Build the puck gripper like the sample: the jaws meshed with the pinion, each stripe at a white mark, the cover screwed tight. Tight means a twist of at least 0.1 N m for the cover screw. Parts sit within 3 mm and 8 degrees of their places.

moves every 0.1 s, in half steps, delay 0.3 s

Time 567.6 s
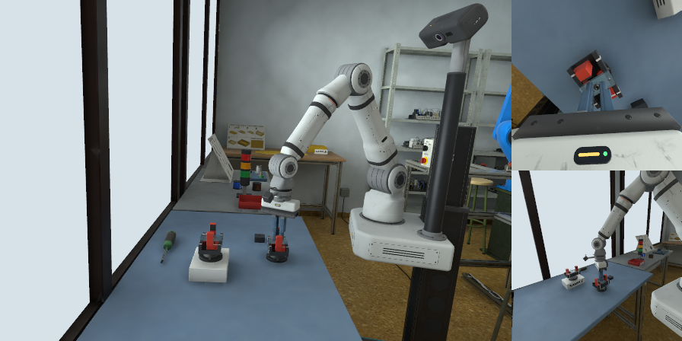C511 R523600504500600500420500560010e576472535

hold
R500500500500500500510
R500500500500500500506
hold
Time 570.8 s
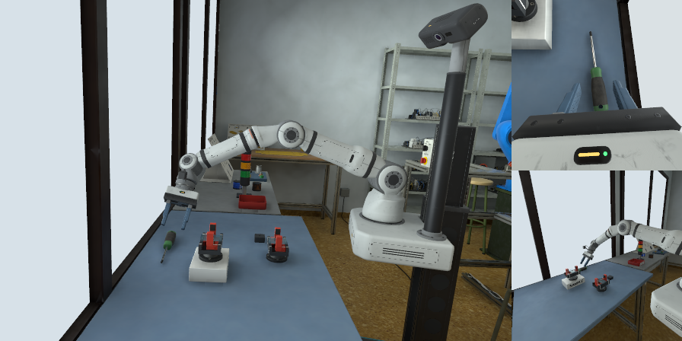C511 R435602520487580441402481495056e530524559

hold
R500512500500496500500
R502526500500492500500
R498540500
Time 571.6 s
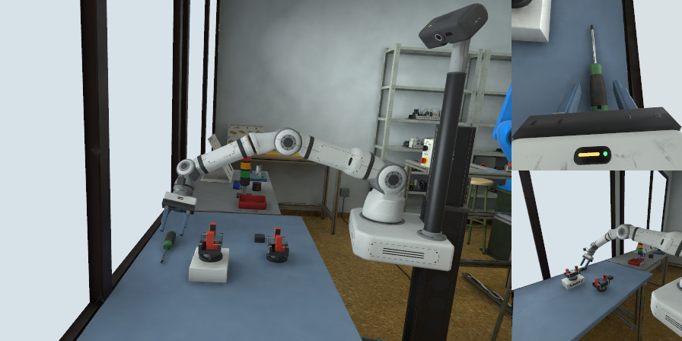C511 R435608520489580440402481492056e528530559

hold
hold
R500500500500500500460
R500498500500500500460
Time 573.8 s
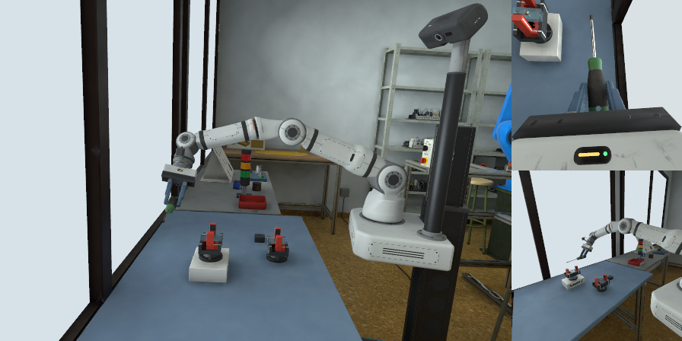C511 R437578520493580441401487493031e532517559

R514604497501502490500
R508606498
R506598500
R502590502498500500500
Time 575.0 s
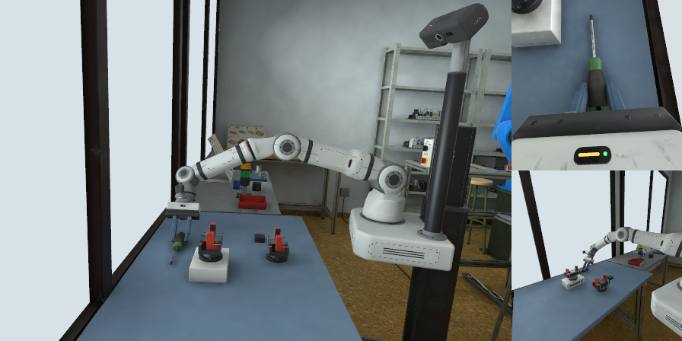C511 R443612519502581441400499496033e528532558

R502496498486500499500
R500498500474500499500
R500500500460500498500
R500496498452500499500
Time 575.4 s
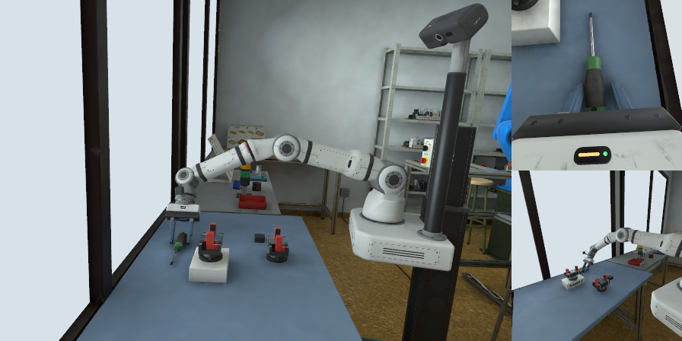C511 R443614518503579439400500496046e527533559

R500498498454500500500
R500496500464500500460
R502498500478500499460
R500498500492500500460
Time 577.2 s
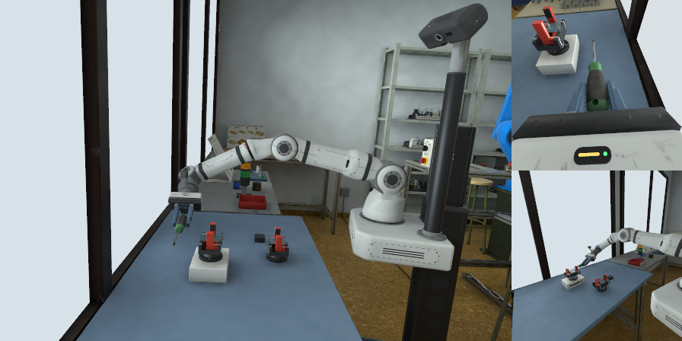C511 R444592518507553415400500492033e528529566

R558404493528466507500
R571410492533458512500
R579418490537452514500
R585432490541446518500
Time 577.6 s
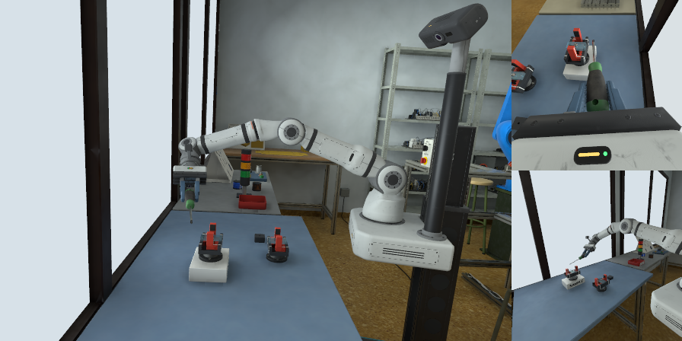C511 R453571517519566427403499474033e533514562

R587442491541444524500
R591452491538442530500
R589460491536440532500
R587470491534440536500
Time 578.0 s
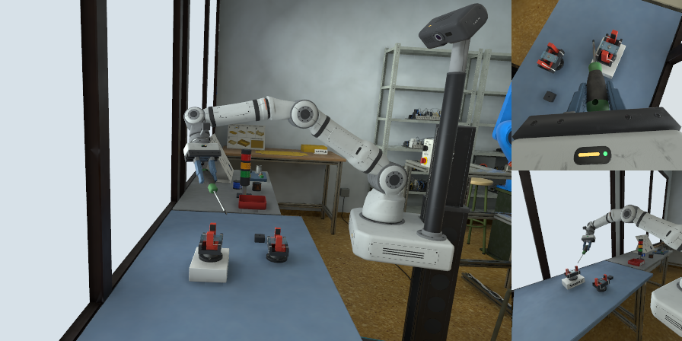C511 R470557515530585457419499442033e544497553

R585478486530438540500
R585484484524438543500
R583488482520438547500
R583494480513438549500
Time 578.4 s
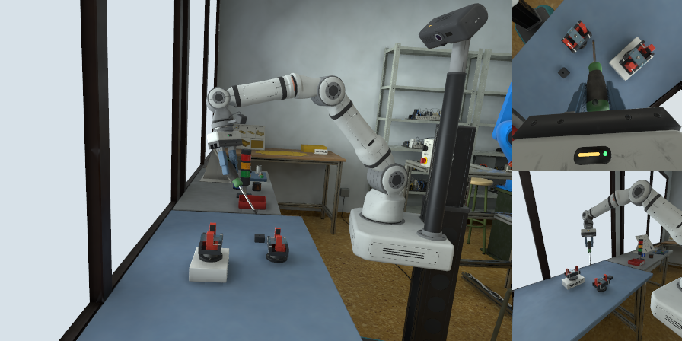C511 R489550513514599492455500411033e565477546

R583500478507436548500
R585508476502436546500
R584516472498438544500
R575524474496448538500
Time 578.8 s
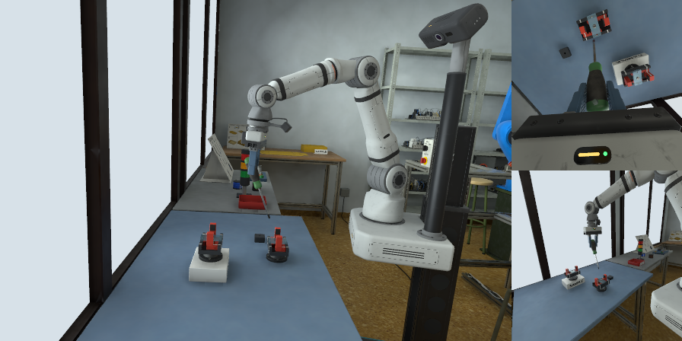C511 R504549509485599500493499400033e592462547

R563528479495460528500
R539530486495478514500
R518526493498490504500
R504516498
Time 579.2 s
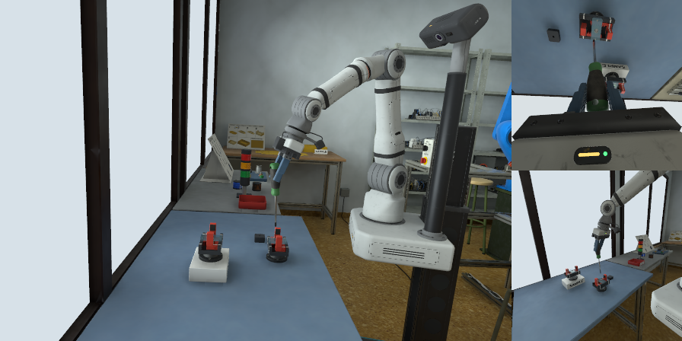C511 R519554504461591488530500405033e611456555

R500506500500500500500
hold
hold
hold
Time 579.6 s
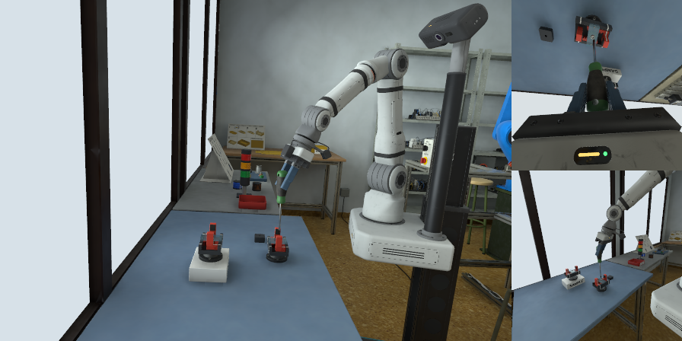C511 R522558503460590485534500406033e612456555

R502506504
R504512506
R502514506500500502500
R498512502
R496512500
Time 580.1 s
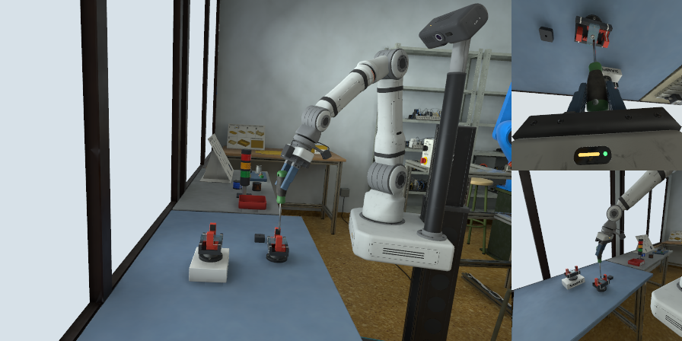C511 R522558504459590485534500406033e612456555

R496510498
R498510498
R500510500500504500500
R500510502500524500500
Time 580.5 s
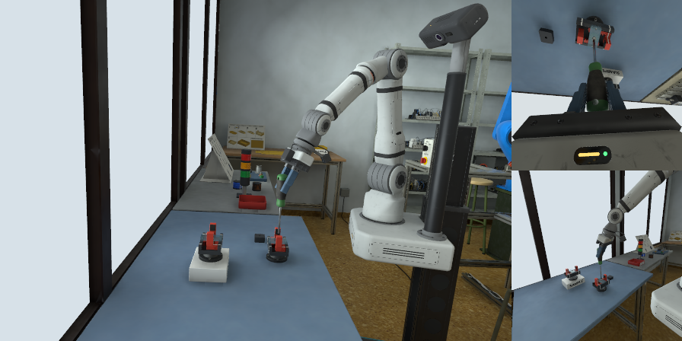C511 R521561504459590485534500406033e610456554

R500510502500546500500
R498510502500558498500
R498510504498560498500
R500508504498560498500
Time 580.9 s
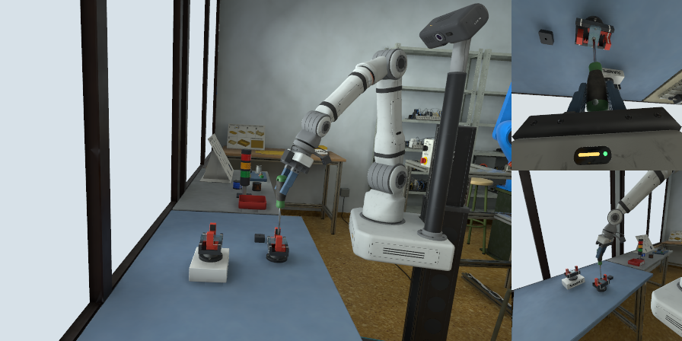C511 R522561504457590490524500403033e610457553

R500510502498562500500
R500510502498564498500
R500510504498564498500
R500510504498564500500
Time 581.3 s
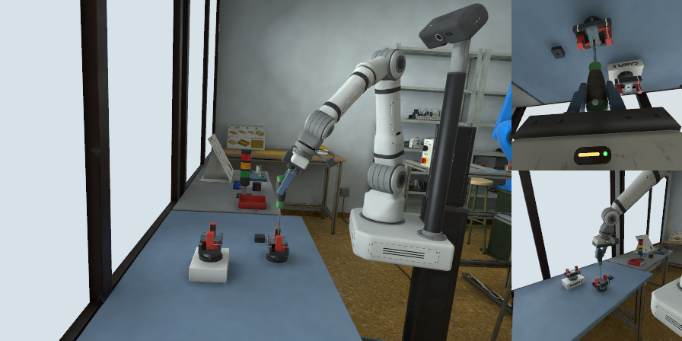C511 R521561505456590507484500401033e606458548

R502510504498566500500
R502510504498566500500
R502510504498566500500
R502510504498566500500
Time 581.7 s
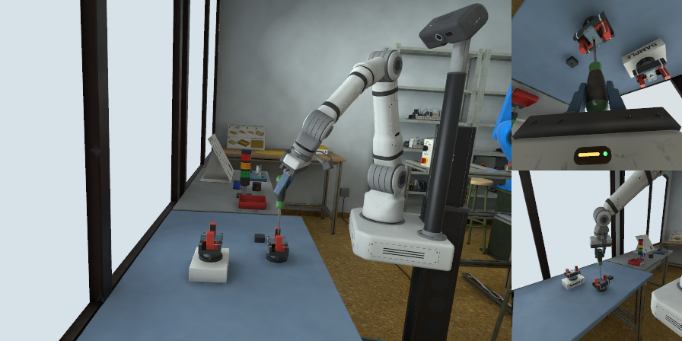C511 R521561505463590525445500416033e601460542

R502510502498568500500
R502510502498568500500
R502510502498564500500
R502510502498546500500
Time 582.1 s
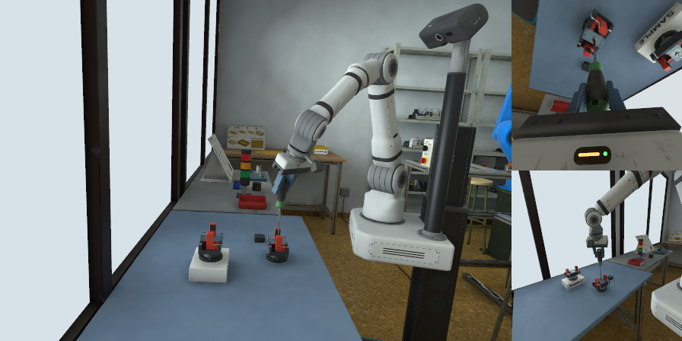C511 R522561506478590539413500450033e595463537

hold
hold
hold
R500488502
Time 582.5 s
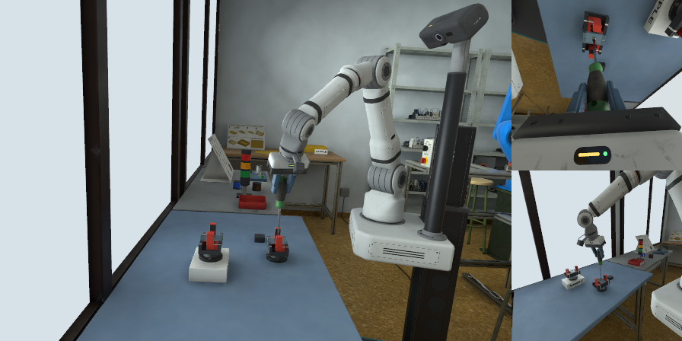C511 R522561506489590543403500475034e590466534

R498464502496508500500
R484436503488510497500
R464412504478512499500
R437432509462510494500
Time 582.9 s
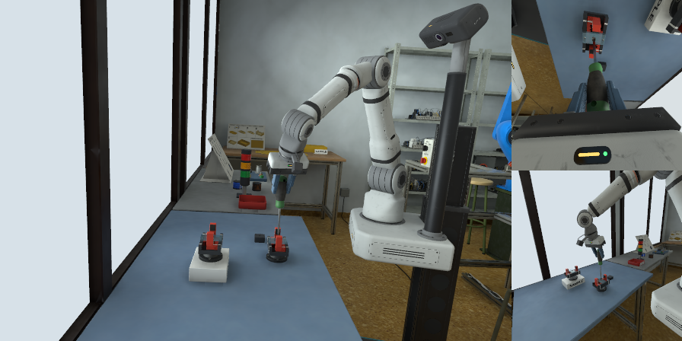C511 R522561506491590542403501476034e591465535

R407474511448510491500
R393496514441510489500
R393504516438508493500
R393516514438506495500
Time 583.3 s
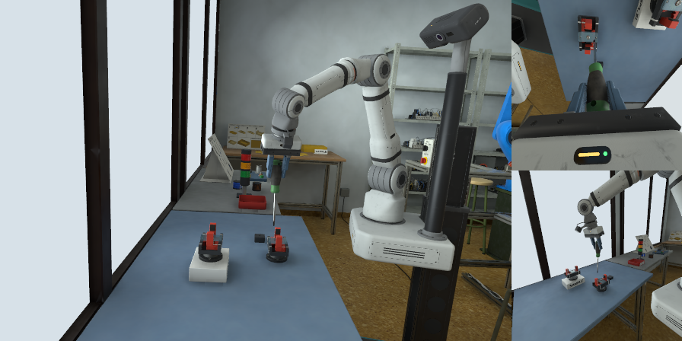C511 R513549507496597524401500483033e588464541

R393528514440506495500
R395536514442506495500
R399544513444506495500
R405552513446506497500
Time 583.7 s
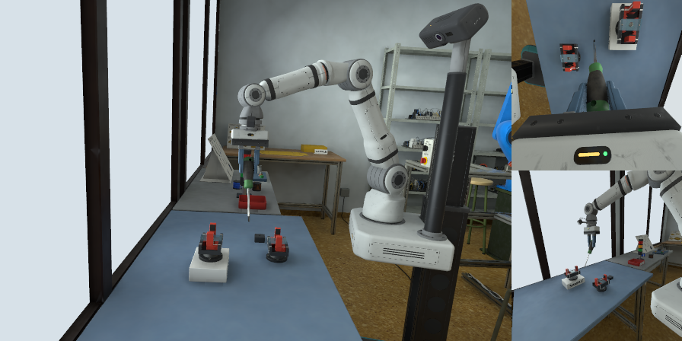C511 R491550510502598482401500489033e573471549

R409560513448504497500
R415566514452504497500
R419574512456504498500
R427582510462504498500
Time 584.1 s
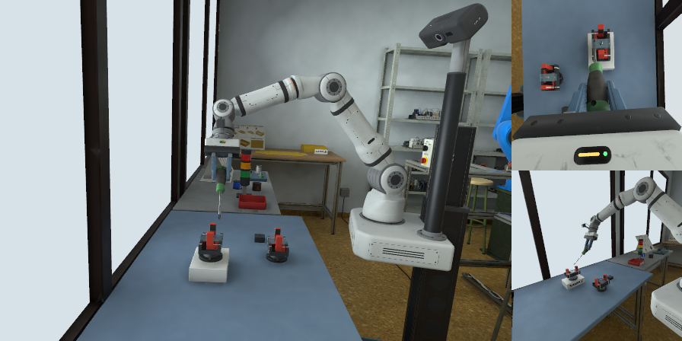C511 R471559513504584447400500493033e554484556

R435588511466502498500
R445594509470502498500
R452600507474502499500
R460604506480502499500
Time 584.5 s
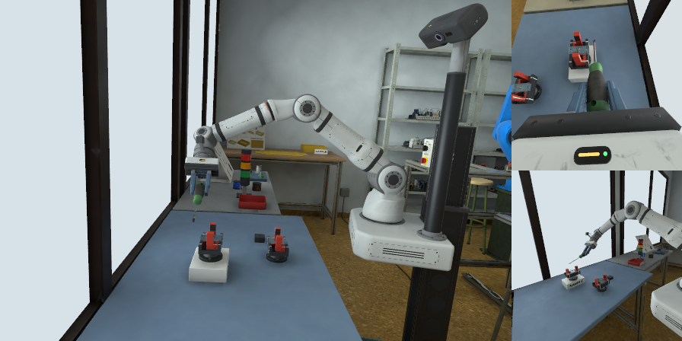C511 R455574516504566425400500495033e538506562

R468604504486502499500
R478594503492502500500
R488578501
R494556502498500502500
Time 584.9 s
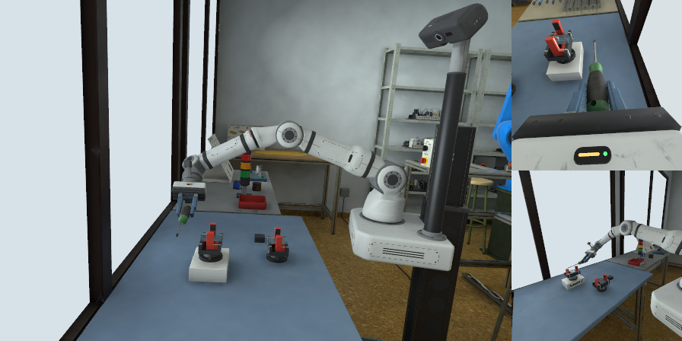C511 R445594517504552415400500496033e528530566

R498538500
R500524500
R500518500
R500514500
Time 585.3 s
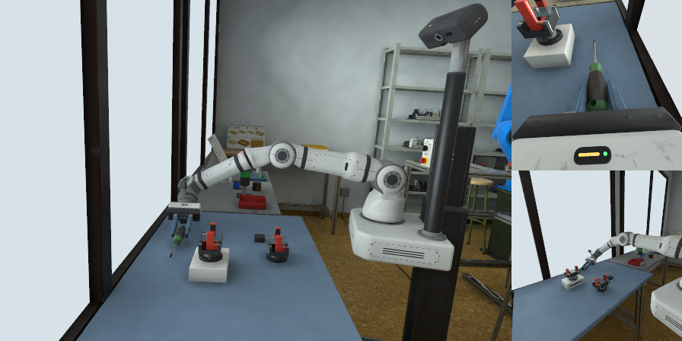C511 R442609518503550413400500496033e525543566

R500510500
R500504500
hold
hold
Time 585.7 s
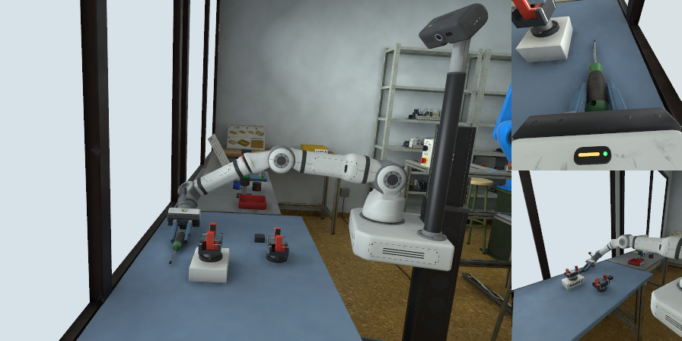C511 R442612518503550413400500496033e525545566

R500506500500500500521
hold
hold
hold
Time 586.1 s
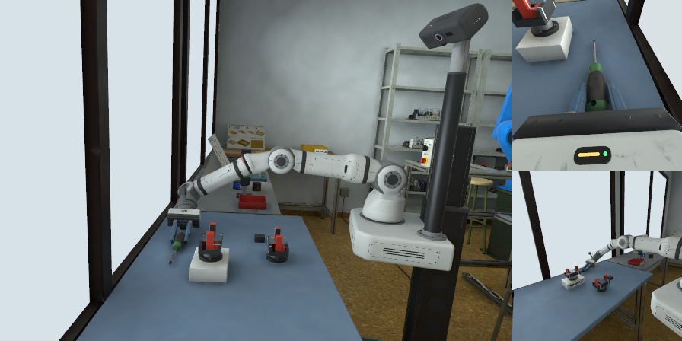C511 R442612518503550413400500496035e525546566

hold
hold
R500492500
R502478500
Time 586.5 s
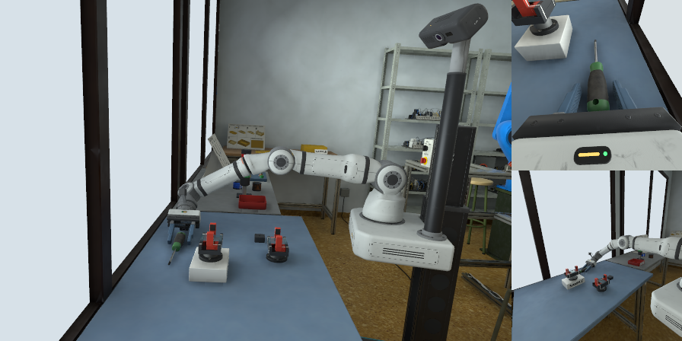C511 R442613518503550413400500496054e525546566

R504456500
R508434502
R520418505
R536408508
R548410511
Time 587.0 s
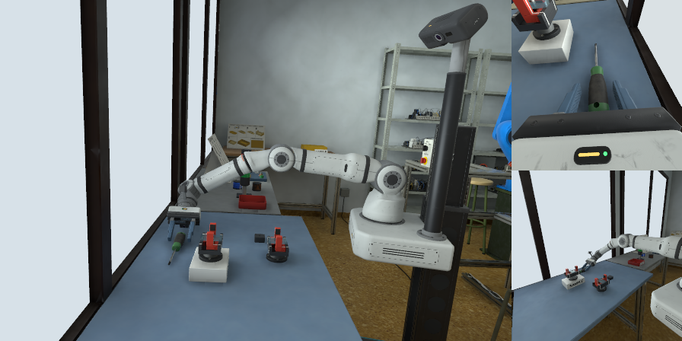C511 R443605518503550413400500496054e526539566

R555426511
R546452510
R526478505
hold
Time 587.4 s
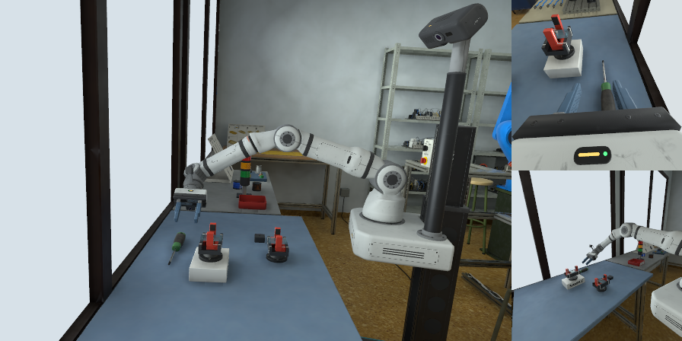C511 R450590520503550413400499496054e532517567

hold
hold
hold
hold
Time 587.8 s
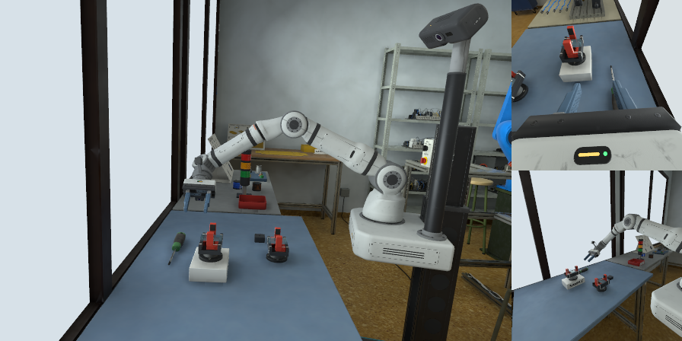C511 R455585521503550413400500496054e534512568

hold
hold
hold
hold
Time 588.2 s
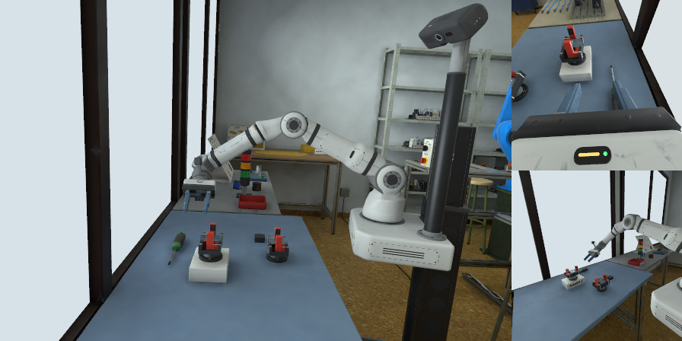C511 R455586520503550413400500496054e534512568

hold
hold
hold
hold
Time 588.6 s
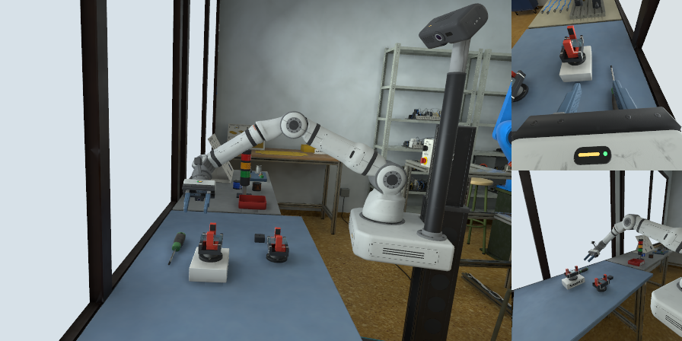C511 R455585520503550413400500496054e534512568

done
